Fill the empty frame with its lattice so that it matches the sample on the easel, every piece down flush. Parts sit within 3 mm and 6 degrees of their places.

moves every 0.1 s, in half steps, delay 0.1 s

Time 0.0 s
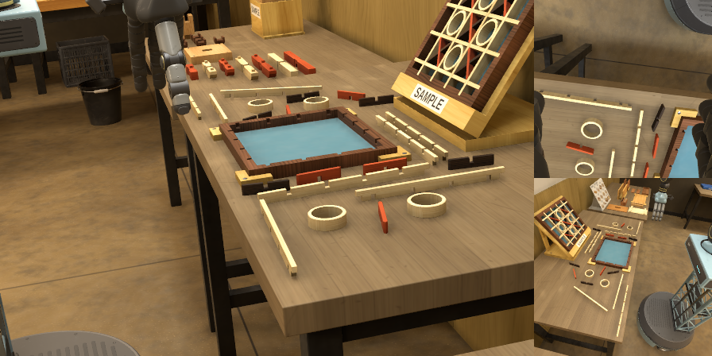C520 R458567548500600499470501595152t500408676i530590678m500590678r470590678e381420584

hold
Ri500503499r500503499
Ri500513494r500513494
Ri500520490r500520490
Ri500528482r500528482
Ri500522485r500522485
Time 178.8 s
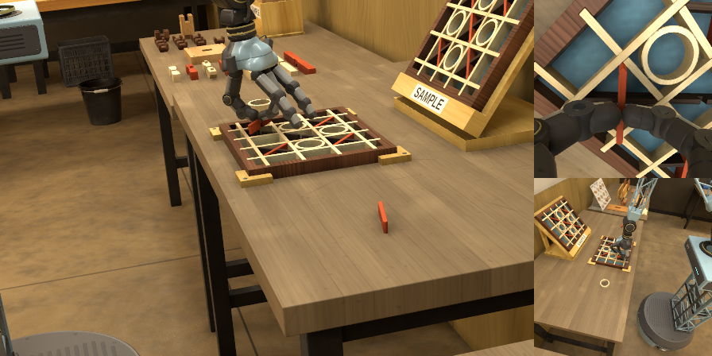C520 R487614663511599501585491447000t500486658i530608669m500509660r470609669e444436654

hold
R500500500
hold
R500502498
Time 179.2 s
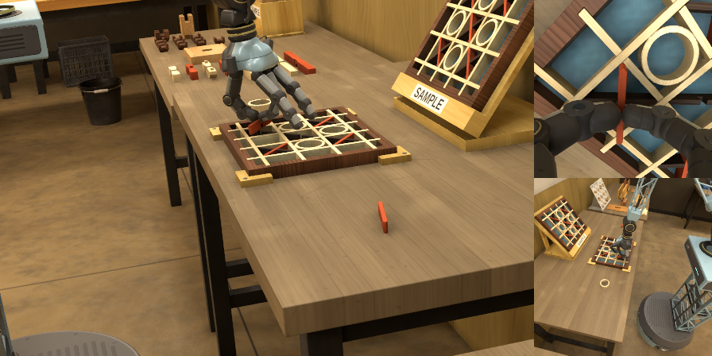C520 R487614663511599501584491447000t500486658i530608669m500509660r470609669e444436654

R500506498
R500508498
R500506500
R498504498
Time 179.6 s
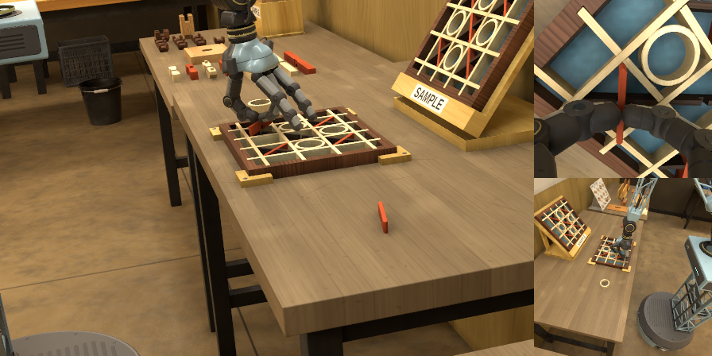C520 R487615663511599501585491447000t500486658i530608669m500509660r470609669e444437654

R497504495
R499506496
R500508500
R502512500
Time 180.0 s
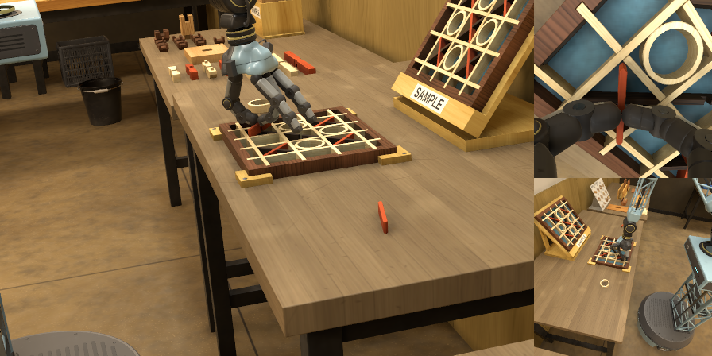C520 R487616662511599501585491447000t500486658i530608669m500509660r470609669e445438655

R502512500
R502512502498500502500
R502510502
R500508502
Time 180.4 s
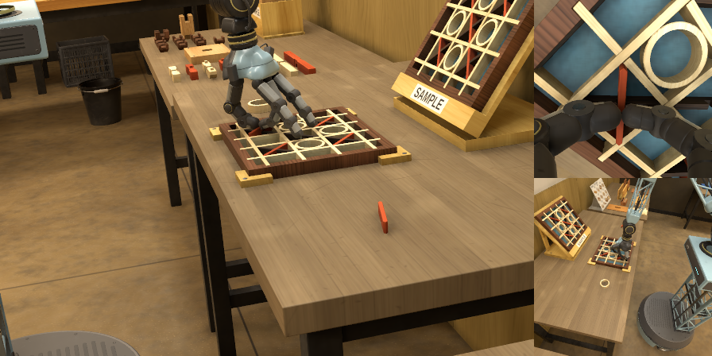C520 R487618662511599500585491447000t500486658i530608669m500509660r470609669e447440656

hold
hold
R500502500
Rt500502499m500497498
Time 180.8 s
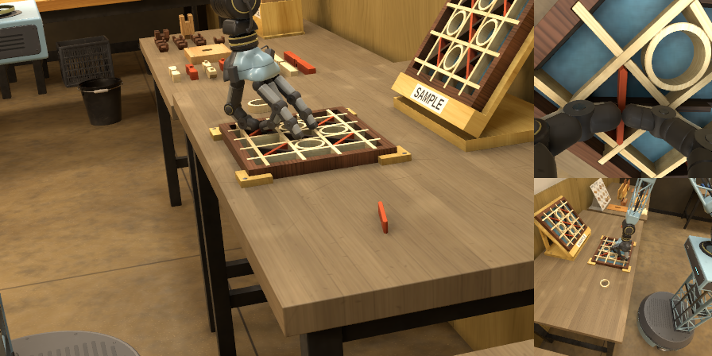C520 R487619662511599500585491447000t500486658i530608669m500509660r470609669e447440657

R500500500t500501500m500499500
Rt500499500m500501500
R500498500
Rt500498500m500502500
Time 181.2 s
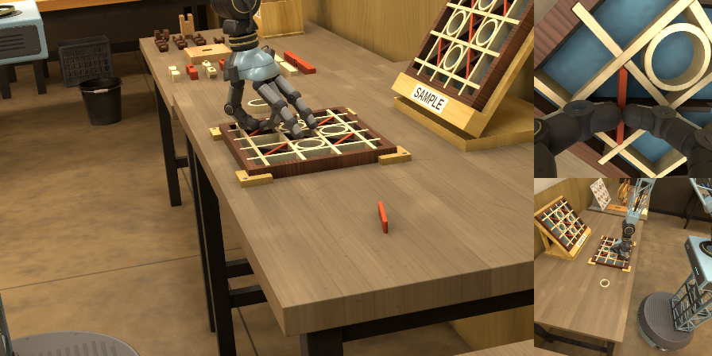C520 R487619662511599500585491447000t500486658i530608669m500509661r470609669e447440657

R500496500t500497500i500503498m500504500r500503498
R499490504t500494500i500509494m500507500r500509494
R500476512t500496500i500512491r500512491
R502466535i500512491r500511491e479476512
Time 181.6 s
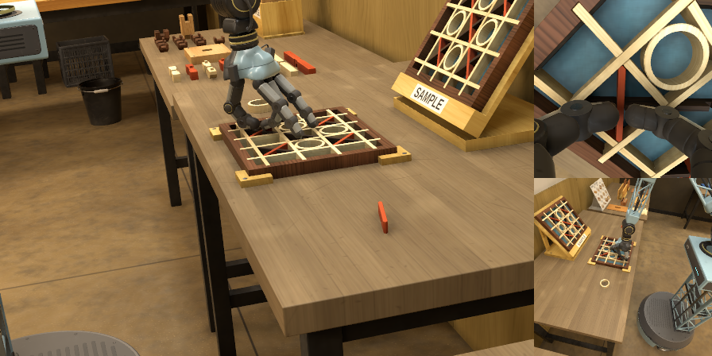C520 R487618663511599500585491447006t500483658i530611667m500513660r470611667e447439657

R504464574498500502500i500508493r500508493e478476541
R508470607i500505496r500505496
R509482626498500502500r500503498
R508490628498500502500i500502499r500502499
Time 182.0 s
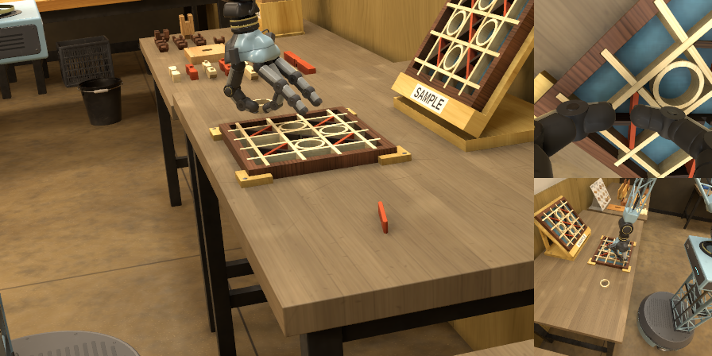C520 R488612676510599499585491447013t500481658i530623658m500517661r470623658e442435664

R508498628498500502500
R508502630498500502500
R506506629
R506514621498500500500i500501499
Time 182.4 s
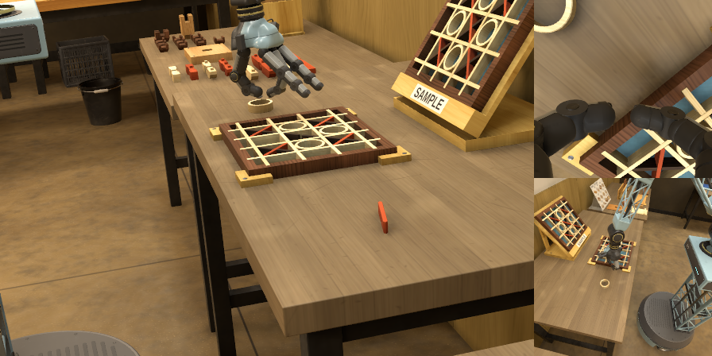C520 R490610703509600497585491447013t500481658i530624658m500517661r470625657e441437683

R507524603498500500500e503536570
R506532578i500502498
R504536542
R499530514500500500500
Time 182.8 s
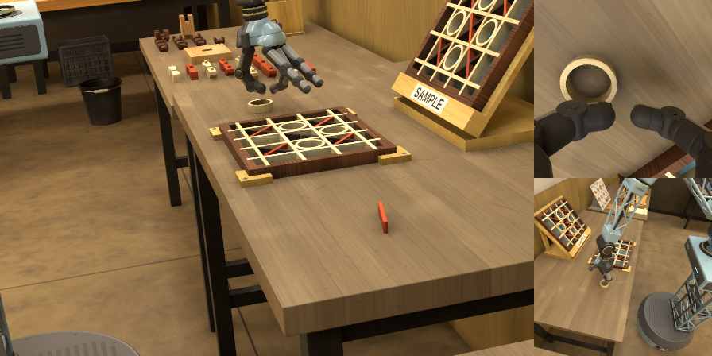C520 R492615725508600496585491447013t500481658i530623659m500517661r470624657e441444698

R500518502
hold
hold
hold
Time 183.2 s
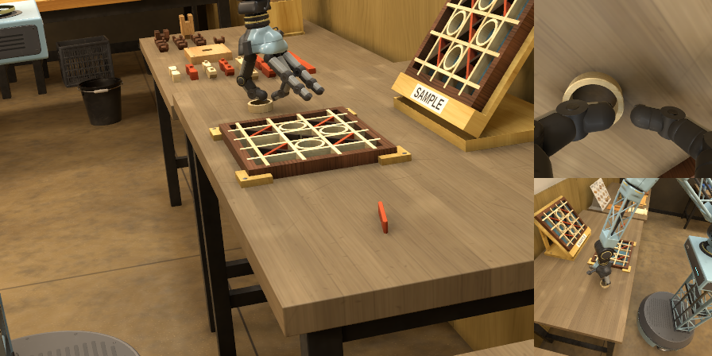C520 R492619727508600496585491447013t500481658i530623659m500517661r470624657e443448701

hold
R500510498t500501500i500502498m500498500
R500518498t500505500m500495500
R500516500m500494500
Rt500505500m500494500
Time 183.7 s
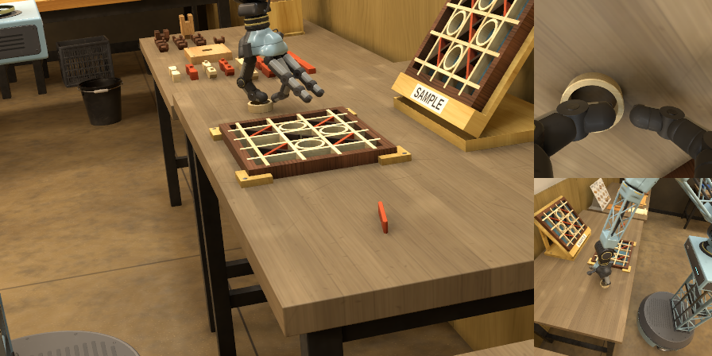C520 R492621727508600496585491447010t500482658i530622659m500515661r470624657e443449702

Rt500504500m500494500
Rt500504500m500495500
Rt500504500
Rt500500499i500502498m500497498
